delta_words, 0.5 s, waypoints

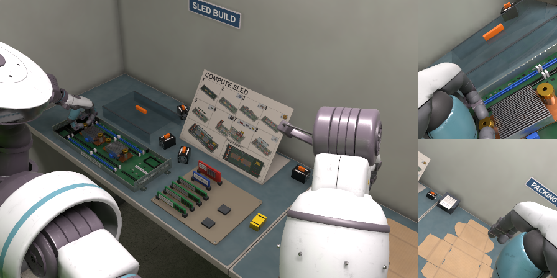R 266 601 614, 0 100 0, 67 0 75, 119, tips 21 -14 152, 30 130 154, 6 130 155. L -483 1094 1514, -1 100 0, -63 -1 -77, 4, tips 26 -39 132, 27 -74 135, 9 -54 86. Base. Camera 1133, 1 60 80, 100 -2 0

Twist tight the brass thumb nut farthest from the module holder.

R right 0t500500500i500500500 L right 1 down 1 away 1 cw 20 close 4t499485493i503517491m500500494 B500500500
